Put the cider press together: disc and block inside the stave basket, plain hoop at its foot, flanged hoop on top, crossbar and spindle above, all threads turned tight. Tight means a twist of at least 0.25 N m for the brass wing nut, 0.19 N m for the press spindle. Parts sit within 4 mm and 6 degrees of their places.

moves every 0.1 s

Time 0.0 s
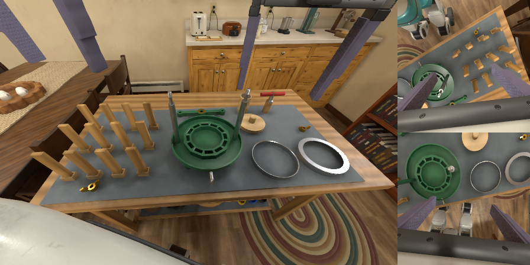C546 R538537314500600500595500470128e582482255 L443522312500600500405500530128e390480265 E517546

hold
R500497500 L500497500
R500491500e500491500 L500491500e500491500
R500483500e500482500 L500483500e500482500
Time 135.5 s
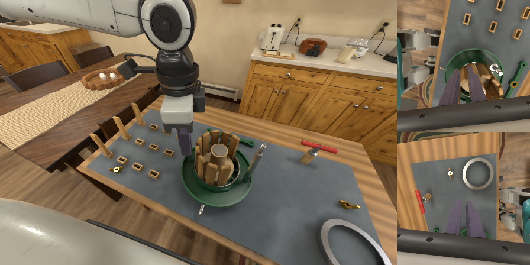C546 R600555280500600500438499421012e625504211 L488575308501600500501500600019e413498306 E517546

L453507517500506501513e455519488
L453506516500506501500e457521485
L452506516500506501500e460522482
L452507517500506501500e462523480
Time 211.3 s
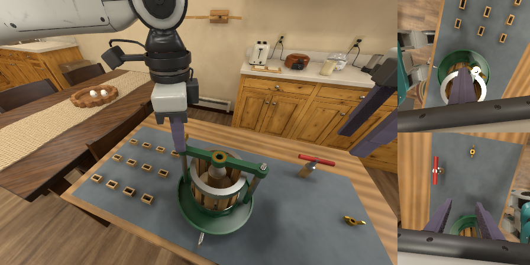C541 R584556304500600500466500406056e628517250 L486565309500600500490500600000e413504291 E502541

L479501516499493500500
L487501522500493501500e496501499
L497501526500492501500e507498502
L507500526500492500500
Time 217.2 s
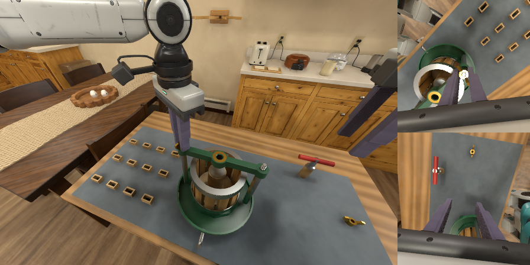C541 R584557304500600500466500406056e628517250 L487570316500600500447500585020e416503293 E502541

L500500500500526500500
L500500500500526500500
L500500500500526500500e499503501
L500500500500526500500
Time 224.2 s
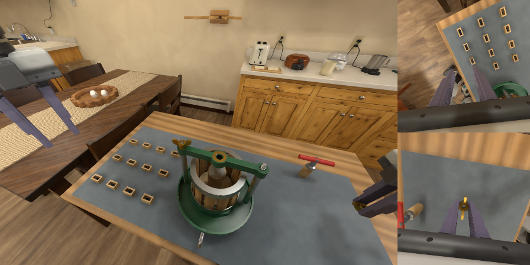C541 R610602288500600500466500406021e636542216 L419557310500600500558500582042e371520261 E502541

R463466505
R460469506
R459471506
R458472505
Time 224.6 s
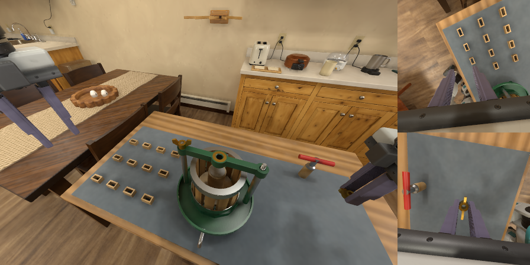C541 R593588290501600500466500406021e636536229 L418557310500600500558500582042e371520261 E502541

R458472506
R458473506e491474534
R457473506
R457473506
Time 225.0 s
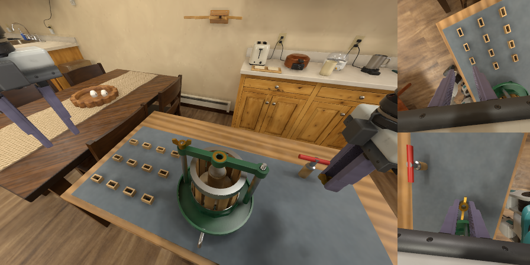C541 R574576293501600500466500406021e632525244 L418557310500600500558500582042e371520261 E502541

R458473506
R458473506
R457473506
R457473506e472472527
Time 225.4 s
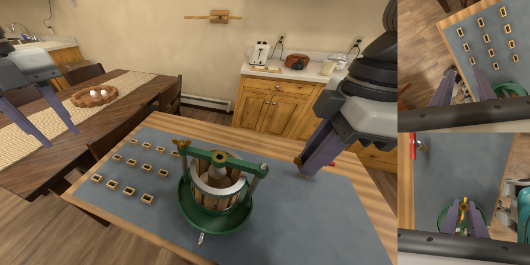C541 R555564296501600499466500406021e621513260 L418557310500600500558500582042e371520261 E502541

R458475506e470472524
R460479506
R467494505
R477509503
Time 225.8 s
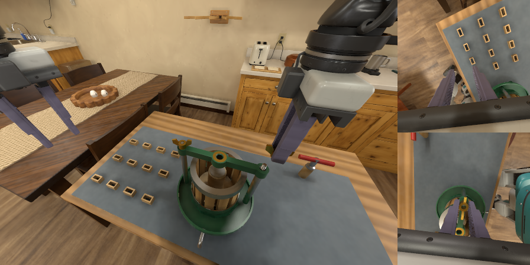C541 R539558298501600500466500406021e609503270 L419557310500600500558500582042e371520261 E502541

R489516502
R497516500
R500510500
hold
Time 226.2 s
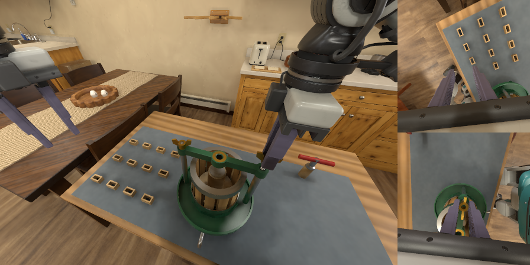C541 R537564298500600500466500406021e607505273 L418557310500600500558500582042e371520261 E502541

hold
hold
R500501500
R499503500501500500500
R499504500
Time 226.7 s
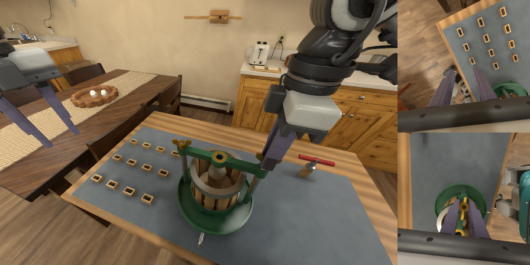C541 R537565298500600500466500406021e607505273 L418557310500600500558500582042e371520261 E502541

R500505500
R500505500
R500505500
R500505500
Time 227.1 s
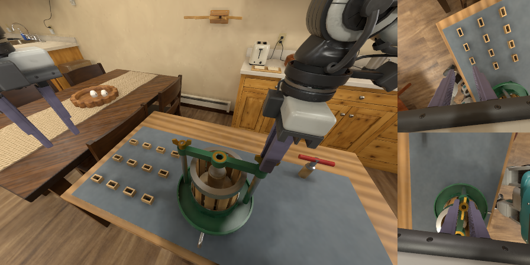C541 R537567298500600501466501406021e608506273 L418557310500600500558500582042e371520261 E502541

R500505500
R500504500
hold
hold
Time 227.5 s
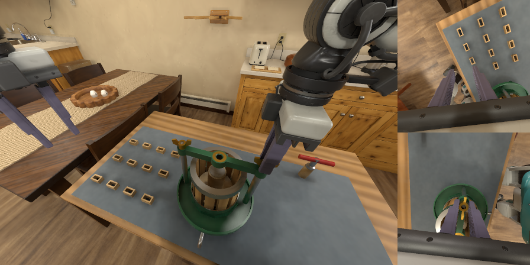C541 R537568298500600500466500406021e608506273 L418557310500600500558500582042e371520261 E502541

R500500500500523500500e499493496
R500500500500546501500
R500500500500553501500
R500500500500553500500e498487493
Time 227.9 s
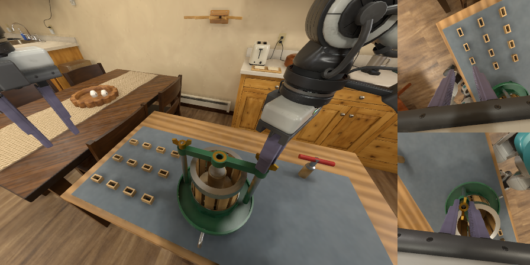C541 R537568298499600500416500445021e608503271 L418557310500600500558500582042e371520261 E502541

R500500500500554500500
R500500500500554500500
R500500501500554500500e496486492
R500500501500551501513
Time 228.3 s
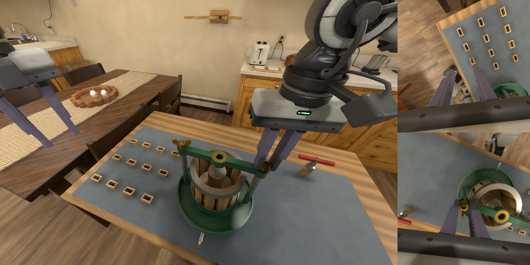C541 R537568298500600500403500524021e606497268 L419557310500600500558500582042e371520261 E502541

R500500501500532500500
hold
hold
hold
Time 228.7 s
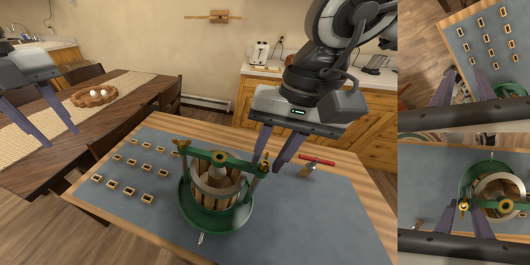C541 R537568298500600500409500541034e605495267 L418557310500600500558500582042e371520261 E502541

hold
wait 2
R500492499
R500485500
R500482500
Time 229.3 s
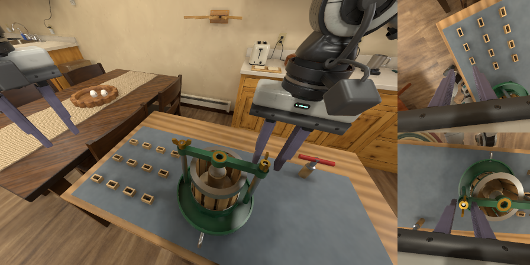C541 R537565298500600500409500541034e605494266 L419557310500600500558500582042e371520261 E502541

R502484500500500500466
R511491499
R519499497
R518502495
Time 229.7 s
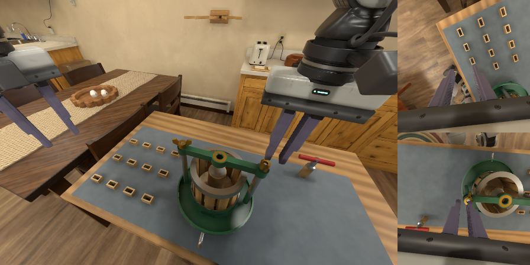C541 R541561298500600500409500541005e608495263 L419557310500600500558500582042e371520261 E502541

R511503492
R502507490
R494511489
R486508488500496500500e493494503
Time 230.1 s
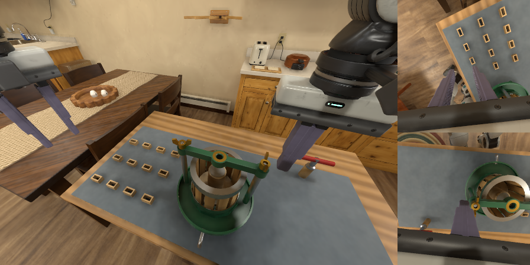C541 R543564294500600501409500541000e611497261 L418557310500600500558500582042e371520261 E502541

R479503489500492500500
R475500497500491500500
R475500506500491500500
R479500515500491501500
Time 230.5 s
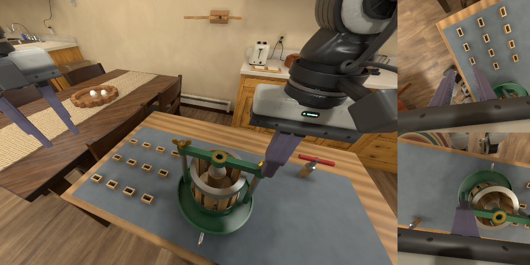C541 R533564292501600501404500529000e603493266 L418557310500600500558500582042e370520261 E502541

R485500522500491501500
R496501525500491501500
R506501525500491501500
R515500521501491500500
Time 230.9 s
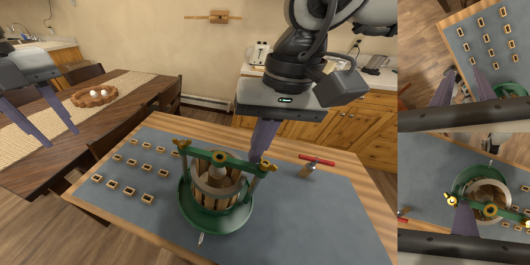C541 R531565302500600500401500516000e600495272 L419557310500600500558500582042e371520261 E502541

R522500514501491500500
R525500504501491500500
R526500495500491500500e520506486
R521500486500491500500
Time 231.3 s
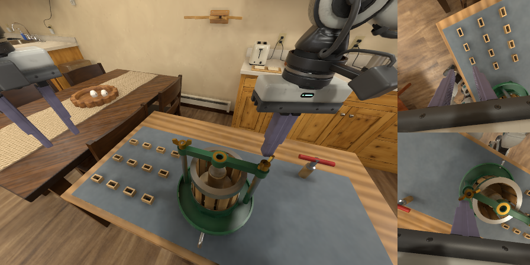C541 R541565304499600500400499502000e607499268 L419557310500600500558500582042e371520261 E502541

R514500479500491500500
R504500475500491499500
R496500474500491499500
R486500478499491500500
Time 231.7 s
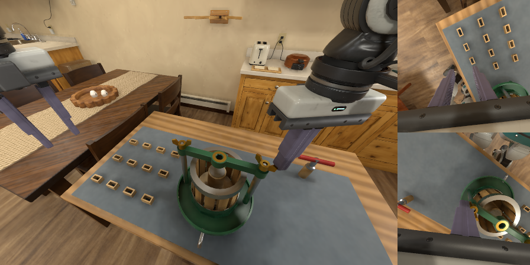C541 R543565294499600501401500488000e612501264 L418557310500600500558500582042e371520261 E502541

R479500486499491500500
R475501496499491500500
R473500504499491500500
R477500513500491501500e480495515
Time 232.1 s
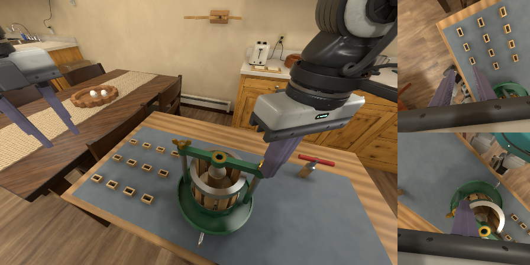C541 R533565292500600500403500474000e605498269 L418557310500600500558500582042e371520261 E502541

R485500521500491501500e485499512
R496500525500491500500
R504500526500491500500
R514501521501491500500
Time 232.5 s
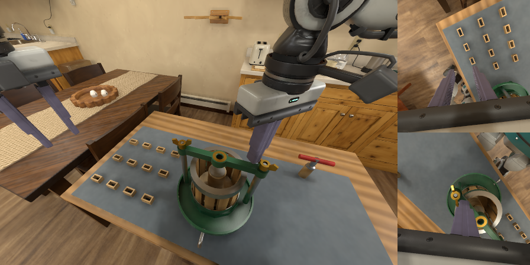C541 R531565302500600499408500461000e601498274 L419557310500600500558500582042e371520261 E502541

R521501515501491501500
R526500506501491500500
R526500496500491500500
R521500486500491500500
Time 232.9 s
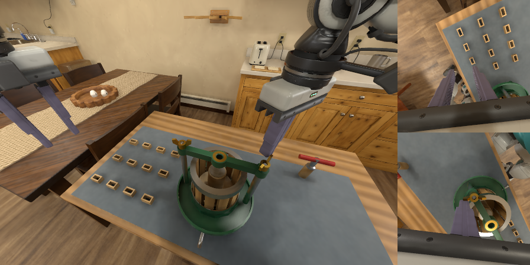C541 R540565304499600500414499448000e608503270 L419557310500600500558500582042e371520261 E502541

R515500479500491499500
R506500475500491499500
R497500475500491499500e503496493
R487500479499491500500e495492500
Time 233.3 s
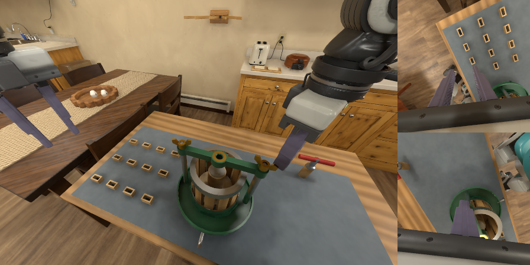C541 R543565295499600501422500437000e613504266 L418556310500600500558500582042e370520261 E502541

R479501484499491500500
R474501493499491500500
R474500503500491500500
R478500513500491501500
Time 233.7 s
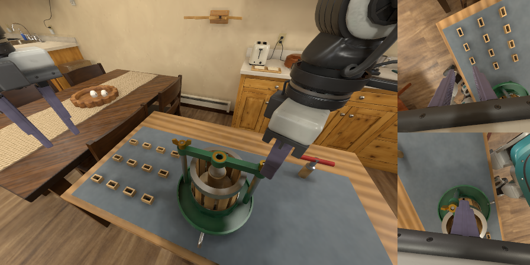C541 R534565292500600500432500427000e606501271 L418557310500600500558500582042e371520261 E502541

R484500521500491501500
R494500525500491500500
R504500525500491500500
R513500522500491501500
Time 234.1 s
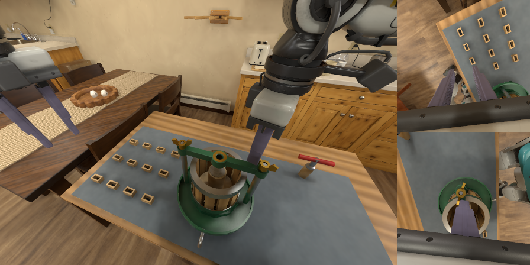C541 R531565301500600499443499418000e602503276 L419557310500600500558500582042e371520261 E502541

R520500517501491500500
R525501507501491500500
R526501496500491500500e520506485
R522500487500491500500
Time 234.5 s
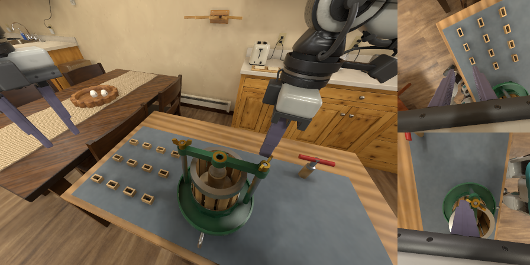C541 R540565305499600500455499411000e609506272 L419557310500600500558500582042e371520261 E502541

R516500480500491499500
R507500476500491499500
R497500475500491500500
R488500477499491500500
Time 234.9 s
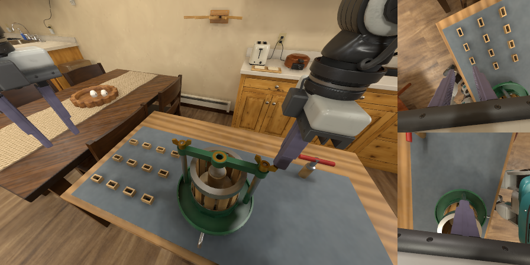C541 R544565295499600500468500405000e614507267 L418557310500600500558500582042e371520261 E502541

R480500483499491500500
R475500493500491500500
R474500503500491500500
R477500512499491500500e479494516
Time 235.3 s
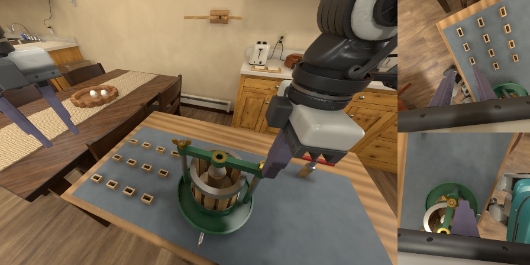C541 R534565292500600500481500402000e607505273 L418557310500600500558500582042e371520261 E502541

R483500520499491500500
R493501525500491501500
R503501526501491501500
R512500523501491500500
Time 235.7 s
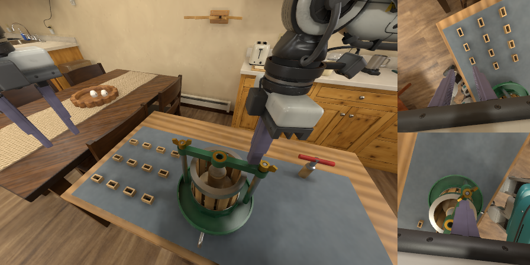C541 R530566301499600499495499400000e602506278 L419557310500600500558500582042e371520261 E502541

R519500516500491500500
R524500507501491500500
R526499500501492500500
R517494498500495500500
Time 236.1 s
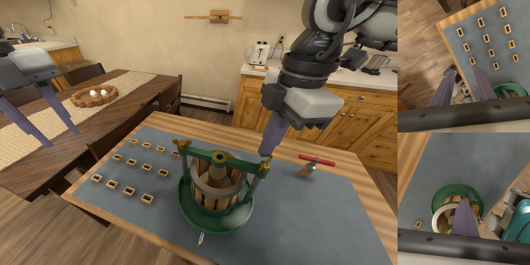C541 R540565305499600500509500400000e608510275 L419557310500600500558500582042e371520261 E502541

R505489498
R494491492
R489496484500500499540e496491499
R490498484500500500540e496492499
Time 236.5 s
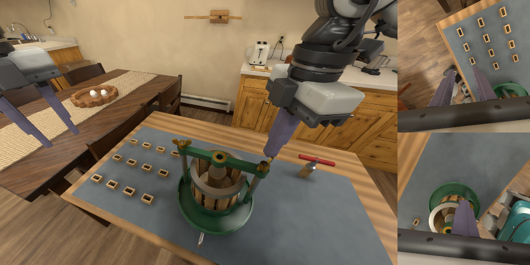C541 R539562301500600500510500401000e608507274 L418557310500600500558500582042e371520261 E502541

R493499488500500500540e498495499
R496501494500500500530
hold
R500500500
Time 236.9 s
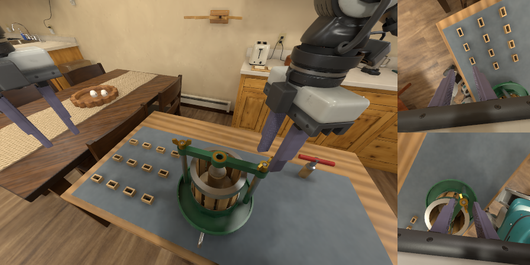C541 R537562298500600500510500401042e607506274 L418557310500600500558500582042e371520261 E502541

hold
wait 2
R500509500
R500517500
R500517500
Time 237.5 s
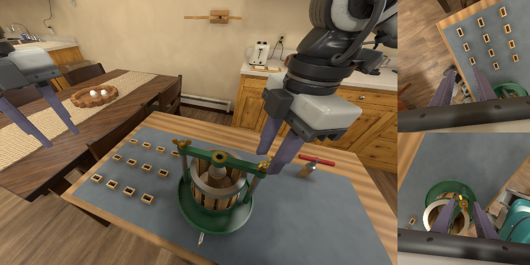C541 R537566298500600500510500401042e608508274 L419557310500600500558500582042e371520261 E502541

R500513500
R500507500
hold
R500500500
R500500500500500500460
R500500500500500500460
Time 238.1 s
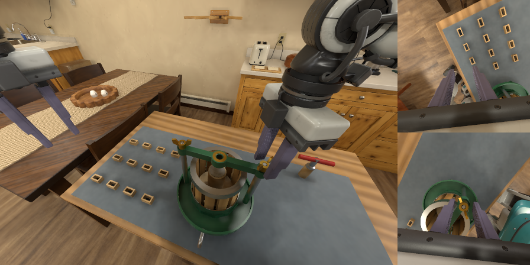C541 R537569298500600500510500401042e608509275 L418557310500600500558500582042e371520261 E502541

R500500500500500500460
hold
R500500500500500500468
hold
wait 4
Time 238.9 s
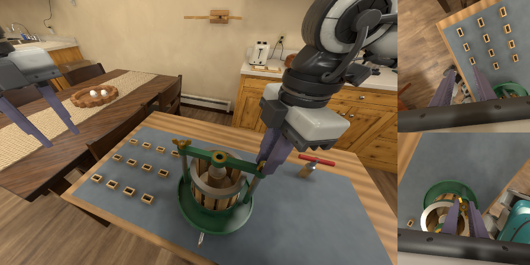C541 R537569298500600500510500401020e608509275 L418557310500600500558500582042e371520261 E502541

R500500500500512500500
R500500500500523500500
R500500500500527500500
R500500500500527500500e499492496
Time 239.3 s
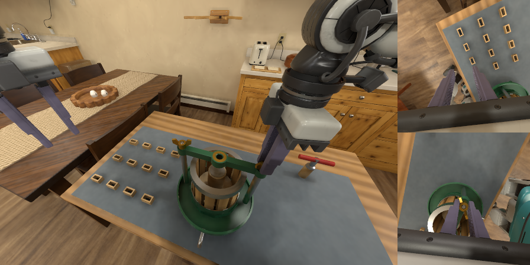C541 R537569298500600500483500402020e608508274 L418557310500600500558500582042e371520261 E502541

R500500500500527500500
R500500500500527500500
R500500500500527500500
R500500500500527500500
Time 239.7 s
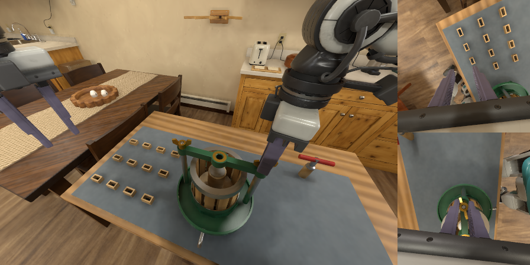C541 R537569298500600500444500417020e608505273 L418557310500600500558500582042e371520261 E502541

R500500501500527500500
R500500501500527500500e498492496
R500500501500527500500
R500500501500527500500
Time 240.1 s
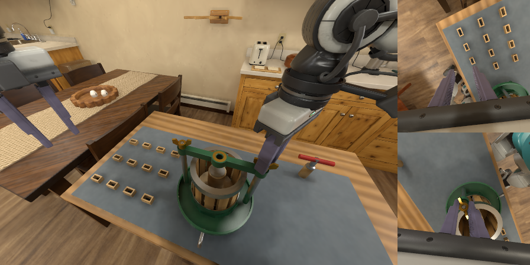C541 R537569298500600500416500446021e607503271 L418557310500600500558500582042e371520261 E502541

R501500500500527500500
R501500500500526499500
R501500500500518499500
R500500500500492500500
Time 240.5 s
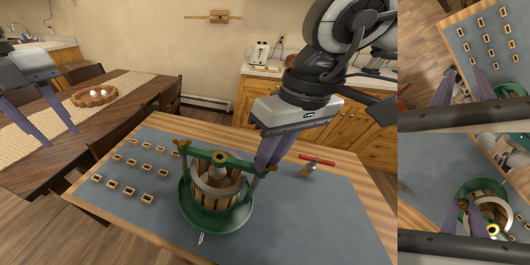C541 R537569298500600500403500474021e607501270 L419557310500600500558500582042e371520261 E502541

hold
hold
hold
hold
R500500500500500500522
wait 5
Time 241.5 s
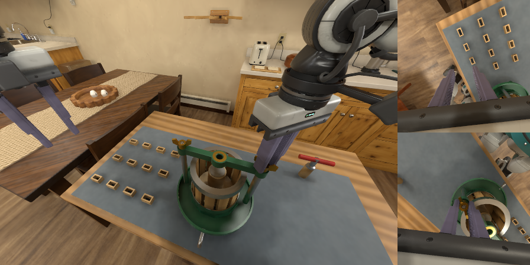C541 R537569298500600500407500464020e607502271 L418557310500600500558500582042e371520261 E502541

hold
hold
hold
hold
R500496500
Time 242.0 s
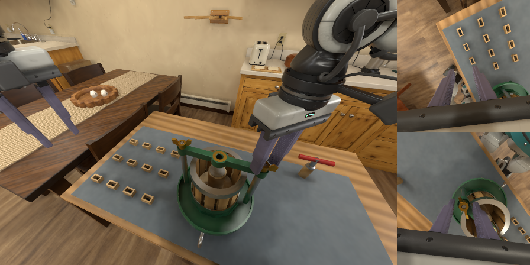C541 R537569298500600500407500464042e607502271 L418557310500600500558500582042e371520261 E502541

R500488500
R500479500500499500500
R502472501500497500500
R510473504500495500500
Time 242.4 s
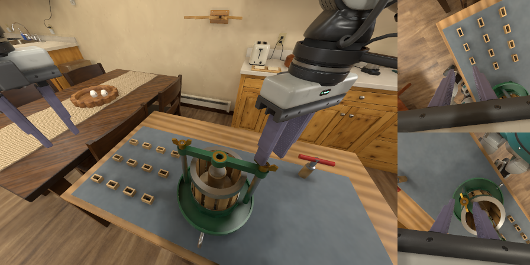C541 R538559299500600500408500461042e607500269 L419557310500600500558500582042e371520261 E502541

R524482511500491500500e511502489
R535496516500488500500
R540511517500487500500
R540521518500487500500
